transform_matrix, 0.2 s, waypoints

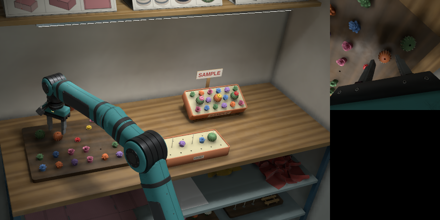R 802 456 75, 0 0 -100, 57 82 0, 55. Base. Camera -756 440 1190, 81 -24 -54, -22 -97 10
matrix: -0.821 0.570 0.001 0.802 0.570 0.821 -0.001 0.456 -0.001 0.000 -1.000 0.075; gripper: 0.055
base: 0.000 0.000 0.000

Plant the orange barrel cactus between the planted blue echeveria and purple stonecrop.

matrix: -0.821 0.570 0.002 0.802 0.570 0.821 0.000 0.456 -0.002 0.001 -1.000 0.065
